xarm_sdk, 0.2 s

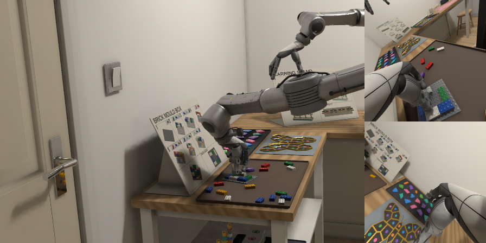R 526 -421 297, 0 0 -100, 100 0 0, 104, tips 9 -10 133, 25 112 135, 7 113 135, -11 113 131. L 678 41 18, -7 7 -100, 35 93 4, 1, tips 18 -38 122, 19 -64 123, 7 -47 72, -11 -44 64. Camera 469 1637 528, 24 -95 -19, -97 -23 -6
right.set_servo_cartesian([525.7, -421.3, 296.6, -179.9, 0.0, 90.0])
right.set_gripper_position(850)
right.move_thumb(8.8, -10.0, 133.1)
right.move_index(24.9, 112.3, 134.9)
right.move_middle(6.5, 112.7, 135.3)
right.move_ring(-11.4, 113.1, 131.3)
left.set_servo_cartesian([678.1, 41.0, 17.9, 177.8, -4.9, 159.4])
left.set_gripper_position(10)
left.move_thumb(17.7, -38.3, 122.2)
left.move_index(19.0, -64.2, 123.1)
left.move_middle(6.7, -47.2, 71.8)
left.move_ring(-11.0, -44.4, 64.1)

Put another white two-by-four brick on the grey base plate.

right.set_servo_cartesian([526.0, -421.2, 296.6, -179.8, 0.0, 90.0])
left.set_servo_cartesian([678.5, 42.4, 17.3, 177.7, -4.9, 159.5])
left.set_gripper_position(0)
left.move_thumb(17.7, -38.8, 121.7)
left.move_index(19.0, -62.7, 123.1)
left.move_ring(-11.0, -44.4, 64.0)
